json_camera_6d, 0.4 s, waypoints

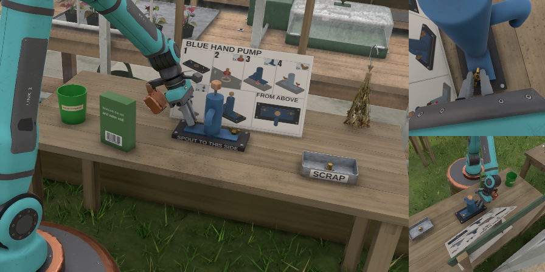R -40 -50 1624, 36 86 35, -27 45 -85, 15. Camera 1437, 8 -87 -49
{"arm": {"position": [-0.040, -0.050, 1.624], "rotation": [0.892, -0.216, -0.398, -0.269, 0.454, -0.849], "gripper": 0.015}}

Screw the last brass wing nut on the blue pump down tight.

{"arm": {"position": [-0.040, -0.054, 1.622], "rotation": [0.889, -0.222, -0.401, -0.270, 0.453, -0.850], "gripper": 0.027}}
